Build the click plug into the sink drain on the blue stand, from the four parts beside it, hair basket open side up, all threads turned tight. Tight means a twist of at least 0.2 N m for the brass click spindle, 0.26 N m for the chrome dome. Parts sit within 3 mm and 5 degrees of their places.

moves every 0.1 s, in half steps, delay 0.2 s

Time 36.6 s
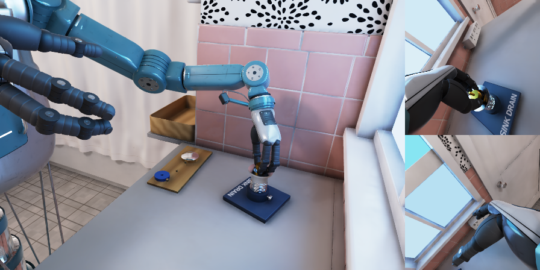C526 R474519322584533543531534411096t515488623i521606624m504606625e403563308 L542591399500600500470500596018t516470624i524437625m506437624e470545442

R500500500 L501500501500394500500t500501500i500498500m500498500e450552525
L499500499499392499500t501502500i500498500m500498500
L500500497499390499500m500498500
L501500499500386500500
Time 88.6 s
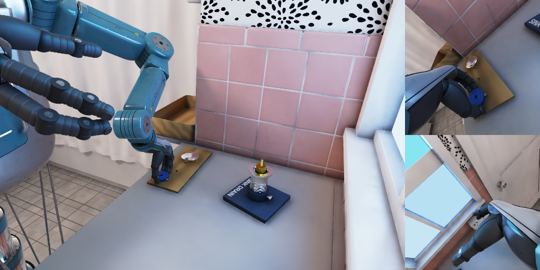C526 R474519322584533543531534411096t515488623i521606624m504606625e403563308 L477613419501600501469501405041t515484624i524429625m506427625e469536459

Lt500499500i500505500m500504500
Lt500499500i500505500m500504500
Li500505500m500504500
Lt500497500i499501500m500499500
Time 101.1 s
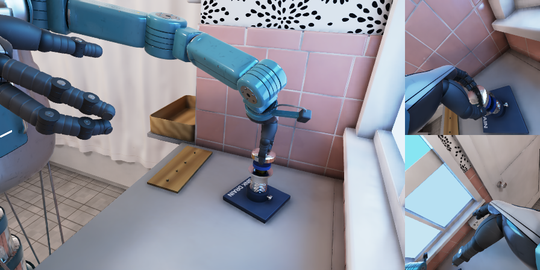C526 R474519322584533543531534411096t515488623i521606624m504606625e403563308 L542582399501600501467501406051t515489624i524423625m507422625e481519423

L500500503
L501502501
L500508500
L500512500
L500512500
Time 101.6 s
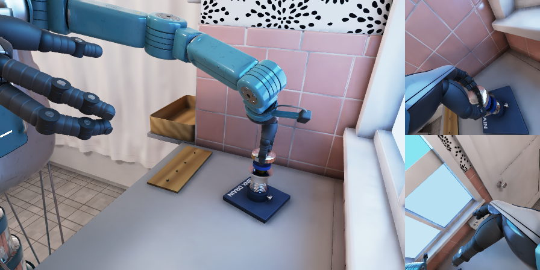C526 R474519322584533543531534411096t515488623i521606624m504606625e403563308 L543582399501600501467501406051t515489624i524423625m507422625e481519423

L500510500
hold
L500506500
L500504500
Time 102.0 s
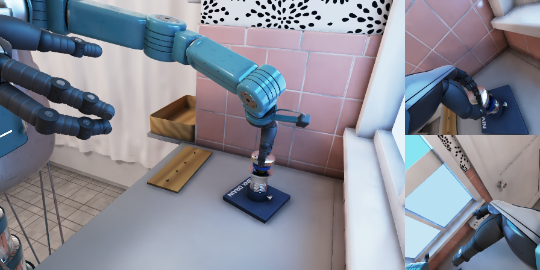C526 R474519322584533543531534411096t515488623i521606624m504606625e403563308 L542584399501600501467501406051t515489624i524423625m507422625e481520422

hold
hold
hold
L503500500499510501500
L503500500499544501500
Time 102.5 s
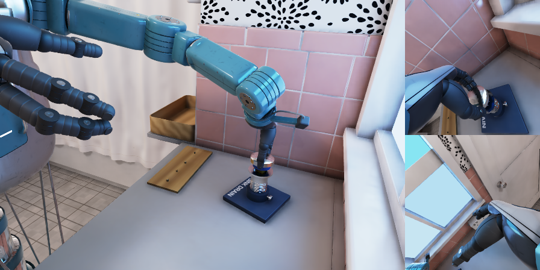C526 R474519322584533543531534411096t515488623i521606624m504606625e403563308 L542585399500600501467501406051t514489624i524423625m506422625e481521423

L503500500497580500500
L503500500499598499500e495482606
L503500500500602500500
L501502499500604500500
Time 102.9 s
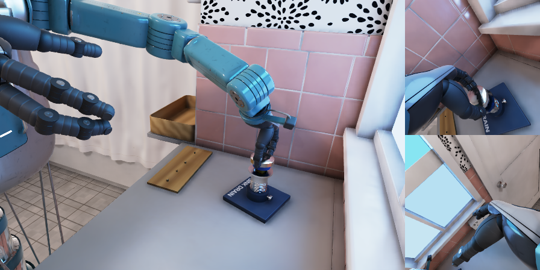C526 R474519322584533543531534412096t515488623i521606624m504606625e403563308 L542585399500600500441500419051t514489624i524423625m506423625e481520433

L501502499499604501500t500486499i500504500m500505499
L500502500499604501500e479486570
L500502500500602500500
L500502500500590500500e487482537
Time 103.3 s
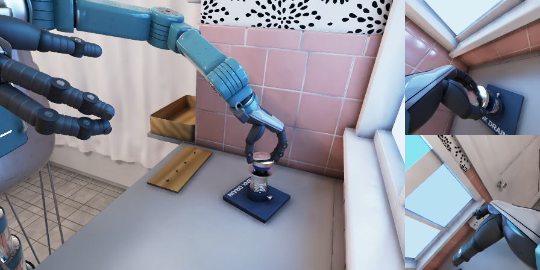C526 R474519322584533543531534412096t515488623i521606624m504606625e403563308 L543585399500600500402500480051t515489624i524423625m506423625e478517452

L500502500499578501500
L500502500499572501500
L501502501500568500500
L501502501500566500500
